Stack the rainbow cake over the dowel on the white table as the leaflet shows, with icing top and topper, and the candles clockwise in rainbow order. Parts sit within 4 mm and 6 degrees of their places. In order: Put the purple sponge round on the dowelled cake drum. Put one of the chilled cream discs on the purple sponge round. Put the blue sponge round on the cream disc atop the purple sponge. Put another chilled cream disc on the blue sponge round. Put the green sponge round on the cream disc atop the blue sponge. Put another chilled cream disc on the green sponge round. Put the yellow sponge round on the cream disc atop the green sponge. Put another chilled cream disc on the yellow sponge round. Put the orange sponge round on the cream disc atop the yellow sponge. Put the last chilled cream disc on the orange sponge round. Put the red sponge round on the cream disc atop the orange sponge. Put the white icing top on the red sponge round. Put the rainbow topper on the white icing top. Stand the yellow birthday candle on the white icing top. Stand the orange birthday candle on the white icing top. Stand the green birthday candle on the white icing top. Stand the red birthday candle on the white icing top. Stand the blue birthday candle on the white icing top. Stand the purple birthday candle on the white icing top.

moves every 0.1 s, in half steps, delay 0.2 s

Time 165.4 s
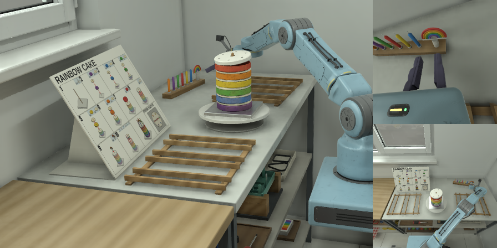C518 R519623796418549531535500594024e588574707

R518450402496474494500
R517446395498474495500
R518446392498474495500
R517448389498474495500
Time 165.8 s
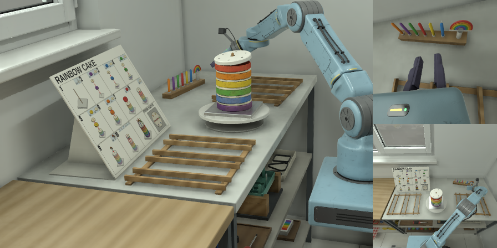C518 R523613775416553515518501598024e595557697

R518446385499472496500
R518446385501472496500
R518448387501472498500
R518448385501472498500
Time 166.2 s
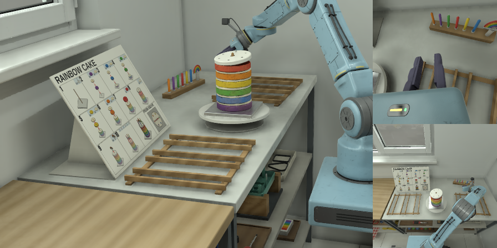C518 R527601751416555498498500600024e600543682

R520450386501474498500
R521450382503474499500
R522452380502472501500
R523456383502474501500
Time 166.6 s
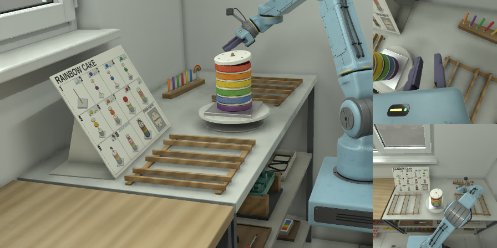C518 R531590726419556483479499598024e606532665

R525458379501474503500
R525462384499476502500
R524470398497478501500
R519480411497478503500
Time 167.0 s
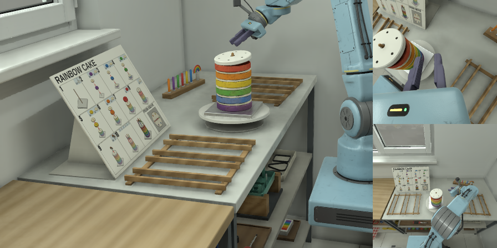C518 R536581700422554469462497592024e611526647

R511490429494480504500
R504500448492484504500
R498510465495488502500
R492520480
